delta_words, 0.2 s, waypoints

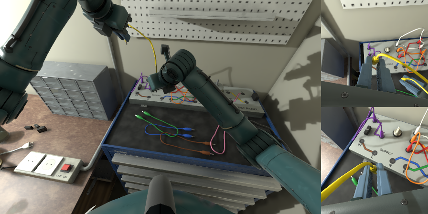R -14 314 453, -31 73 61, 88 -3 48, 10. L -120 142 494, 20 70 68, 90 14 -41, 10. Base. Head 0 43. Camera 1426, 0 68 73, 100 0 0

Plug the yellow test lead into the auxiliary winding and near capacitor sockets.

R left 9 up 11 away 20 cw 5 close 10 L left 37 down 41 away 15 tipnear 4 ccw 15 tipright 2 close 10 B500500500
